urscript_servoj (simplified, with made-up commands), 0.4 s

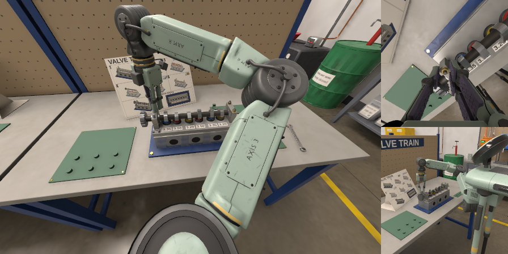R joints 48 118 -70 99 -59 103 106, 660 79 174, 0 0 -100, -71 -70 0, 20. Torso joints 587. Base. Head -7 45. Camera 237 -10 459, 70 -9 -70, -12 -99 0
servoj([0.8293, 2.0543, -1.2277, 1.7352, -1.0225, 1.7904, 1.8467])
rq_move(212)
set_torso([0.587])
set_base([0.000, 0.000, 0.0000])
set_head([-0.1218, 0.7812])

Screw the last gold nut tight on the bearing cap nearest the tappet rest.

servoj([0.8291, 2.0633, -1.2197, 1.7217, -1.0146, 1.8016, 1.8423])
set_base([0.000, 0.000, -0.0001])
set_head([-0.1207, 0.7806])
